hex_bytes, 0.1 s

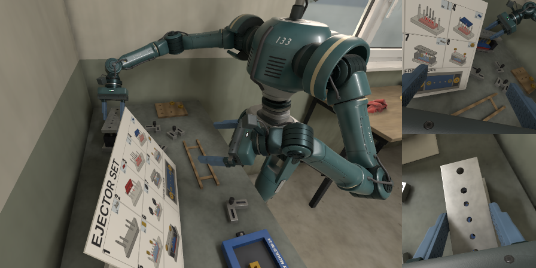R -328 465 726, 7 81 -58, -99 0 -12, 56. L 53 331 430, -81 40 43, 34 -28 90, 110. Base. Camera 1424, 4 58 81, 100 -7 0

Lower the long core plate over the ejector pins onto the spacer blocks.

7FB7FB805800800800951800800800800800800000800800800
